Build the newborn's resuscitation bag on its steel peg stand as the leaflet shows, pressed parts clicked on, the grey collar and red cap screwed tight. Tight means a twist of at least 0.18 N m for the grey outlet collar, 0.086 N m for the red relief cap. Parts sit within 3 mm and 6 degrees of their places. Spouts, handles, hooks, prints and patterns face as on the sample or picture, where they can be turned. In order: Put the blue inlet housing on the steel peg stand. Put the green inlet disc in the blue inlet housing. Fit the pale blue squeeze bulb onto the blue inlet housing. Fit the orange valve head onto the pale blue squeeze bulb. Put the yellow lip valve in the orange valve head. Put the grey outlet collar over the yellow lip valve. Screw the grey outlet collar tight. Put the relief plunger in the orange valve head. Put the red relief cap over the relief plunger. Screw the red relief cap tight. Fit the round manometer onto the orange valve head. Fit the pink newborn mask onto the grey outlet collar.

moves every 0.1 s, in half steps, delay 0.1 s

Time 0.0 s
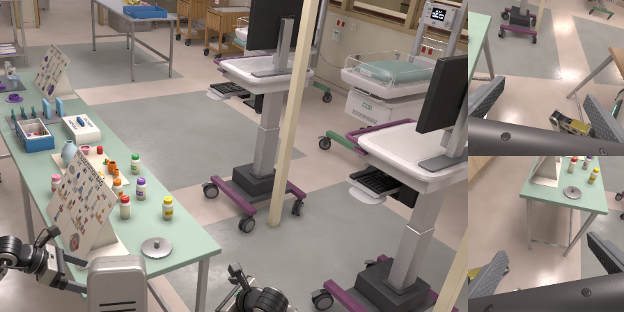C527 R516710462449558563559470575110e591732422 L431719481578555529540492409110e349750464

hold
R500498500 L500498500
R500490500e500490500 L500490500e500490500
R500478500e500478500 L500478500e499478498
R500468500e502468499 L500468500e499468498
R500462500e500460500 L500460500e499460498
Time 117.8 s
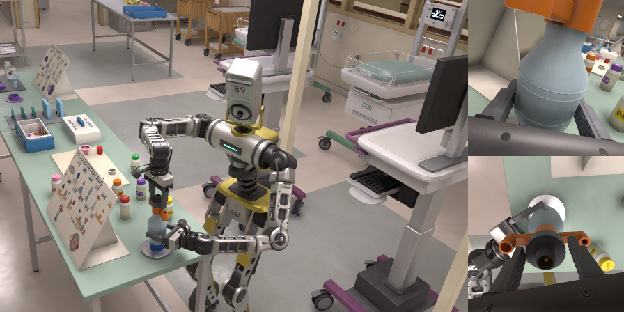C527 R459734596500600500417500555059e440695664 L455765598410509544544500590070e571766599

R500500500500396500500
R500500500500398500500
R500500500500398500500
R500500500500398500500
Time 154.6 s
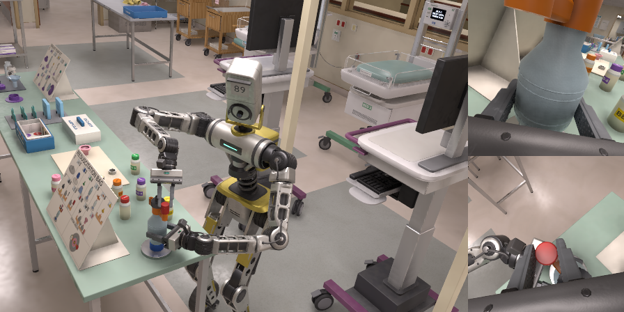C527 R467730583506579439400500491029e429689679 L455765598411509544544500590070e571766600

R500502500
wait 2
R500500500500500500510
R500500500500500500508
hold
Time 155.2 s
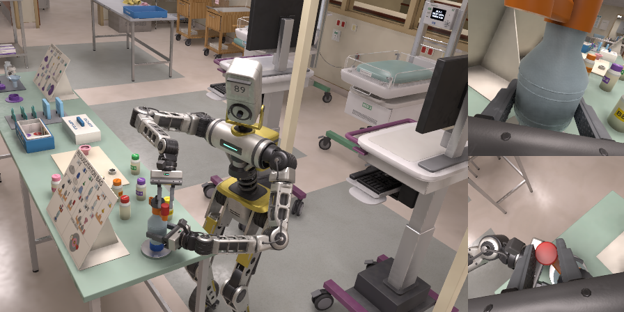C527 R467730583506579439400500491039e429689679 L455765598410509544544500590070e571766600

hold
hold
hold
R500502500512500501500
R499504503526500504500
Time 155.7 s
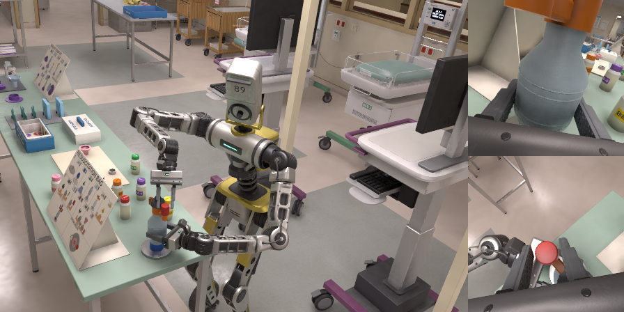C527 R467730583505581442400500491037e430689678 L455765598410509544544500590070e571766600

R501504502535500504500
R502504504537500503500
R500504504537500503500
R500504504535500504500
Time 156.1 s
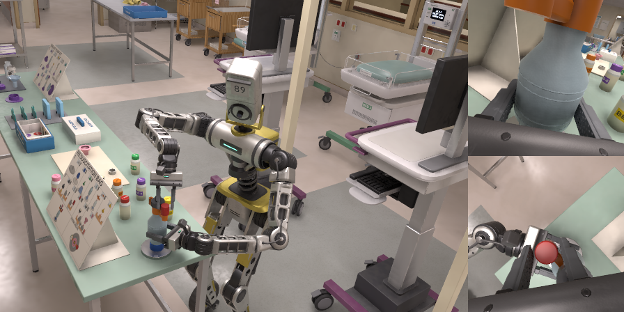C527 R467731584503594466400500491037e438686669 L455765598410509544544500590070e571766600

R500504504535500504500
R499502503535500504500
R499500503534500502500
R500500504530494504500
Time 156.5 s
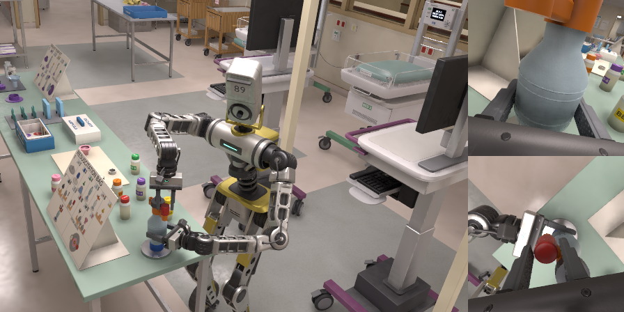C527 R467732584501600492400500490037e451686658 L455765598410509544544500590070e571766600

R499502503517458503500
R500500500505420502500
R498500501500402500500
R500500500498398501500
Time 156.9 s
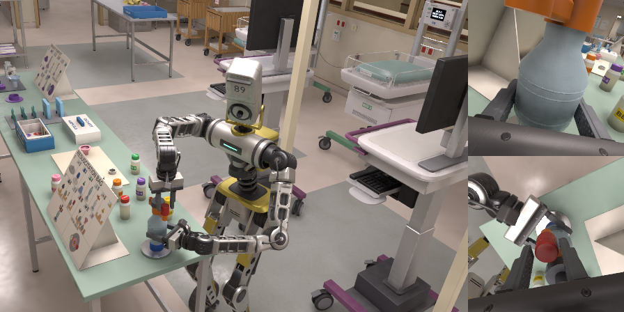C527 R467732585500600500418500443037e456688655 L455765598411509544544500590070e571766600

R499500498498400501500
R500500500500400500500
R500502500500398500500
R500500500500398500500
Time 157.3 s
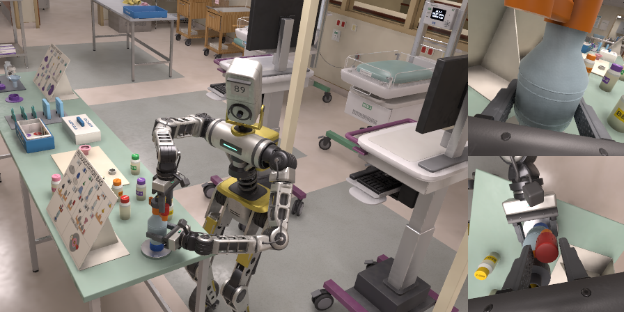C527 R467732585500600500481500402037e455689655 L455765598410509544544500590070e571766600

R500500500500400500500
R500500500500400500500
R500500500500398500500
R500500500500406500500
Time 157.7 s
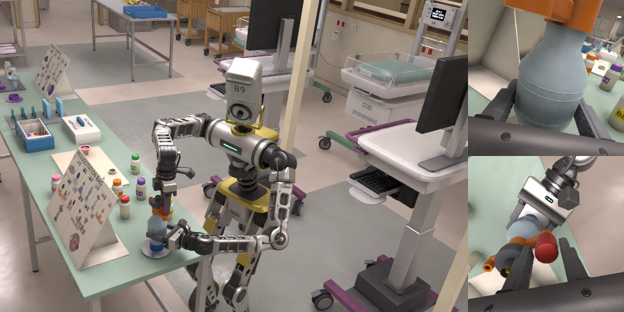C527 R467732585500600500562500421037e455689655 L455765598410509544544500590070e571766600

R500500500500442500500
R500500500500480500500
hold
hold
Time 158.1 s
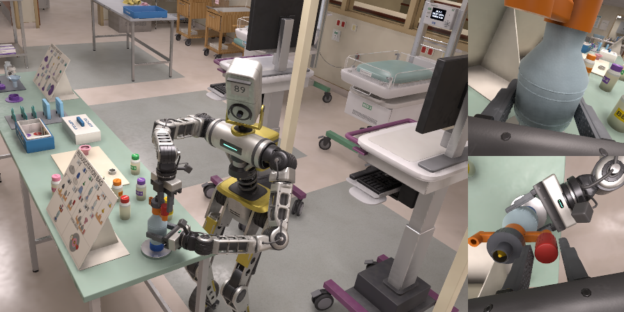C527 R467732585500600500574500433037e455690655 L455765598410509544544500590070e571766600

R500500500500500500463
hold
hold
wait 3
R500500500500544500500
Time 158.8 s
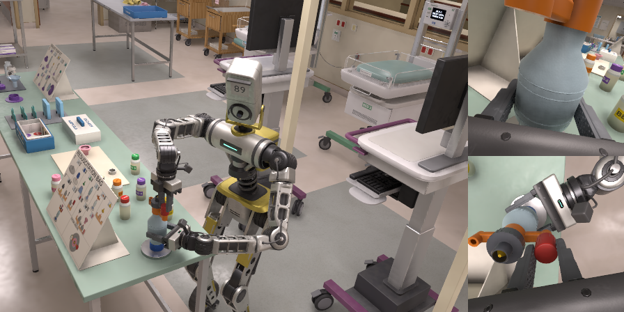C527 R467732585500600500571500430028e455690655 L455765598411509544544500590070e571766600

R500500500500588500500
R500500500500604500500
R500500500500604500500
R500500500500604500500
